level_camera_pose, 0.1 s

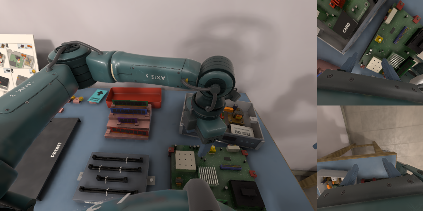R 409 326 156, 0 100 1, 6 1 -100, 70. L 105 356 231, 0 100 0, 24 0 -97, 70. Base. Camera 438, 0 69 72, 100 0 0
R602582289500600501506501400070 L526589308500600500524500403070 B500500500

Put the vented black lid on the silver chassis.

R602581289500600501506501400070 B499511525
